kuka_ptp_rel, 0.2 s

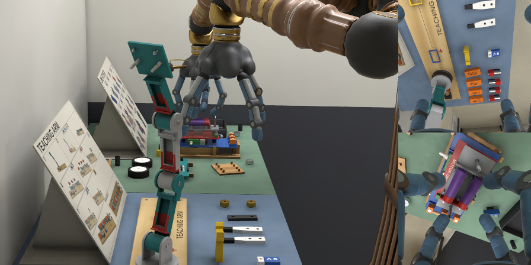R joints -39 102 110 123 -89 -67 23, 548 -358 150, 0 1 -100, -26 -97 -1, 77, tips 0 -49 179, 48 0 179, 0 47 179, -49 0 179. L joints 75 88 -81 135 95 -98 99, 480 333 287, 0 0 -100, -78 -63 0, 195, tips 0 110 179, 110 0 179, 0 -110 179, -110 0 179. Torso joints 390. Base. Camera 506 1751 652, 2 -96 -27, -100 -2 2

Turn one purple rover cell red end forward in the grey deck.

R: PTP_REL {A1 -0.29, A2 0.30, A3 0.12, A4 0.23, A5 -0.18, A6 0.30, A7 -4.78}
R: GRIP(68.9)
R: SET_thumb({thumb_x 0.0, thumb_y 2.5, thumb_z 0.0})
R: SET_index({index_x -3.0, index_y 0.0, index_z 0.0})
R: SET_middle({middle_x 0.0, middle_y -3.0, middle_z 0.0})
R: SET_ring({ring_x 3.0, ring_y 0.0, ring_z 0.0})
